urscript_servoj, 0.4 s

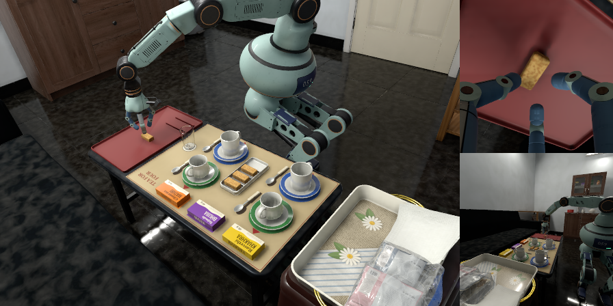R joints 116 83 47 15 56 -36, -342 -598 497, 0 -1 -100, 1 -100 1, 40, tips 0 -28 147, 24 14 147, -24 14 146. Torso joints 23. Base. Camera 741 -1175 1240, -57 55 -62, 74 67 -8
servoj([2.0229, 1.4554, 0.8289, 0.2676, 0.9759, -0.6210])
rq_move(184)
set_thumb([0.000, -0.028, 0.147])
set_index([0.024, 0.014, 0.147])
set_middle([-0.024, 0.014, 0.146])
set_torso([0.023])
set_base([0.000, 0.000, 0.0000])

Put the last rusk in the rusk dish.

servoj([2.0121, 1.5189, 0.7774, 0.2711, 0.9611, -0.6065])
rq_move(169)
set_thumb([0.000, -0.032, 0.147])
set_index([0.028, 0.016, 0.147])
set_middle([-0.028, 0.016, 0.147])
set_base([0.000, 0.000, -0.0001])
